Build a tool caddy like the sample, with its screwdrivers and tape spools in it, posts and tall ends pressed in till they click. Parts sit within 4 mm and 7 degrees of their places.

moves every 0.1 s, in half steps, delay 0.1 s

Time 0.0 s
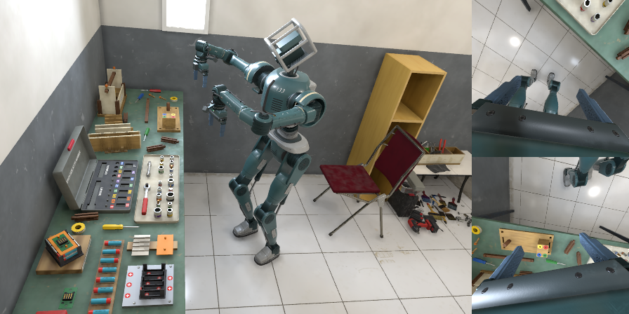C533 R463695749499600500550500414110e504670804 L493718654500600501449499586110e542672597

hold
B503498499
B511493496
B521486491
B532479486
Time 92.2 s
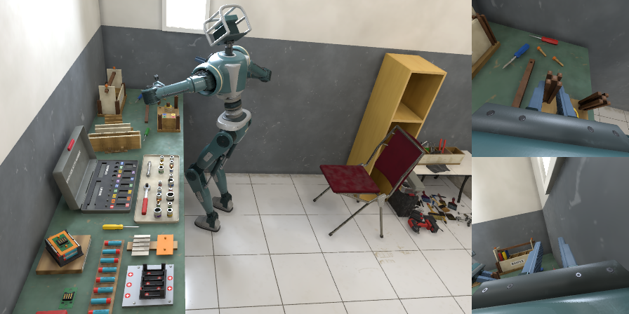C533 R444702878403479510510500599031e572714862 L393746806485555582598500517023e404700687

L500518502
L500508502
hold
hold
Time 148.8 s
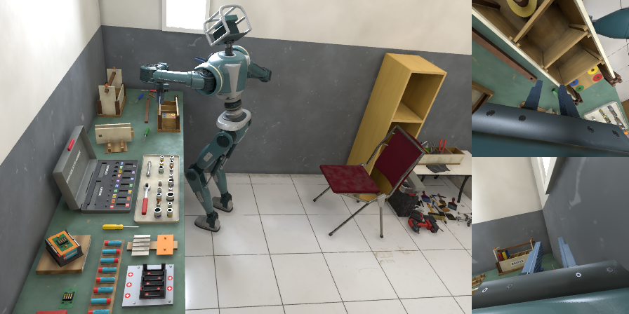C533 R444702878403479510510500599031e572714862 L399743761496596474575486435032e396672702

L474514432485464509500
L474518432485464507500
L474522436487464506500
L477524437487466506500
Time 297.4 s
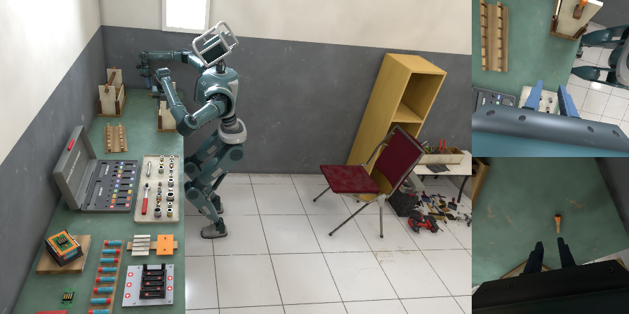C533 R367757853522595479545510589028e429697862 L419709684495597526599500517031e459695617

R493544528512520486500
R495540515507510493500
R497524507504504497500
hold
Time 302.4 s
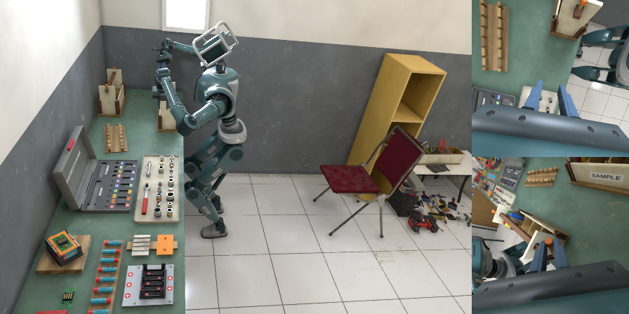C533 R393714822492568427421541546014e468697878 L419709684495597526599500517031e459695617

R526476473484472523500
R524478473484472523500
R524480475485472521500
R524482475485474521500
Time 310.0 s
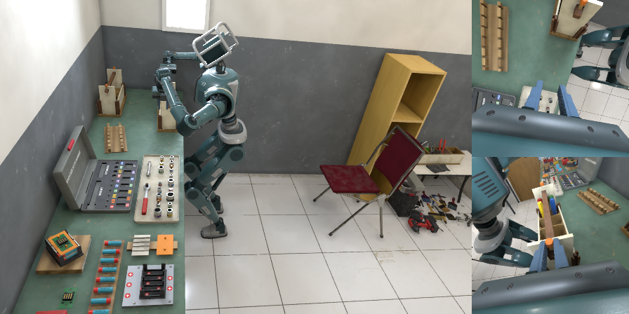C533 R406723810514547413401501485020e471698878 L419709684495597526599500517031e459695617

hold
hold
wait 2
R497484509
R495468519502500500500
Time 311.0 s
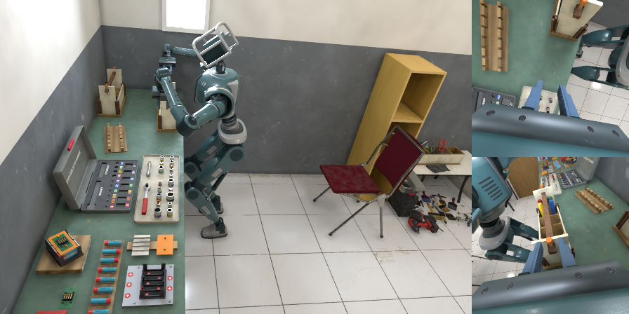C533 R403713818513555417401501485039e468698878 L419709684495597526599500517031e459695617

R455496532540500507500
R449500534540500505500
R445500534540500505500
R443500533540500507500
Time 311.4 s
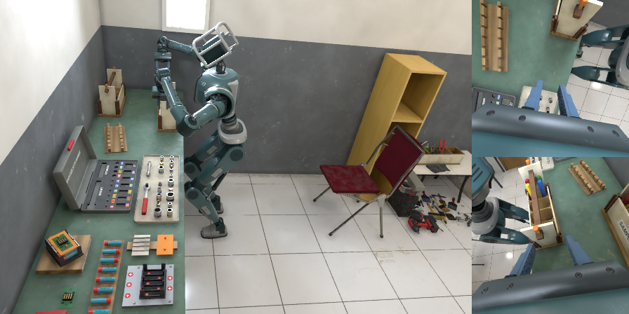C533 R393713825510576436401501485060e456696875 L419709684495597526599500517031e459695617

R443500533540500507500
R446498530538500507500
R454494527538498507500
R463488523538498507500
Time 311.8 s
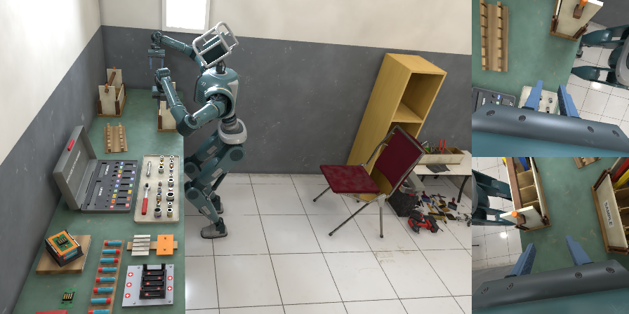C533 R382712831506591459401500485060e444693871 L419709684495597526599500517031e459695617

R475482517529500505500e473480485
R486482511519502503500
R493488505
hold
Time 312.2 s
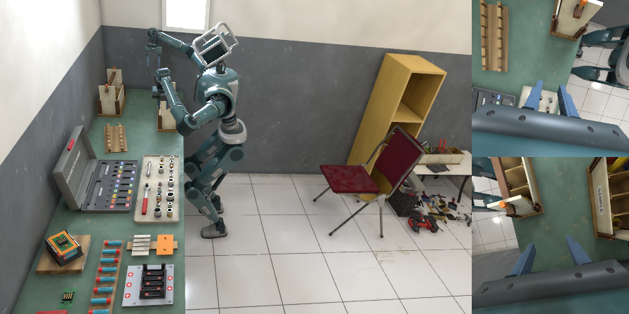C533 R378709834504596474401500485060e439690868 L419709684495597526599500517031e459695617

hold
hold
hold
hold
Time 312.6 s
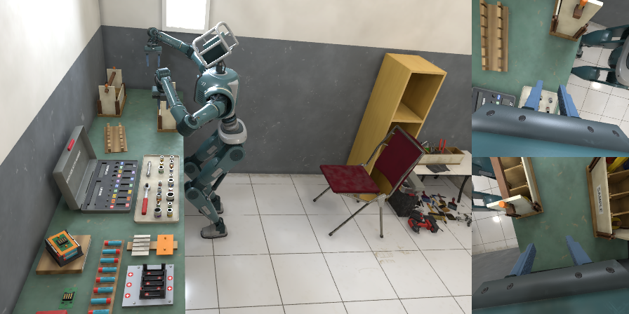C533 R378709834504596474401500485060e439690868 L419709684495597526599500517031e459695617

hold
hold
hold
hold
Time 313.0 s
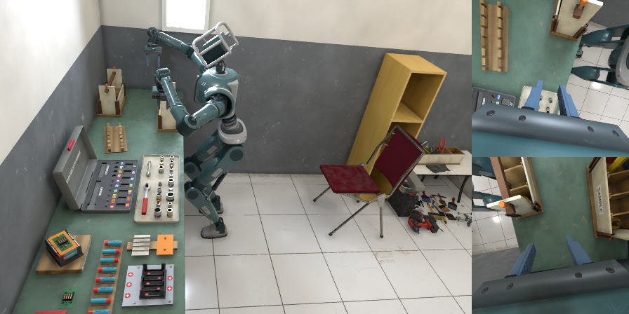C533 R378709834504596474401500485060e439690868 L419709684495597526599500517031e459695617

done
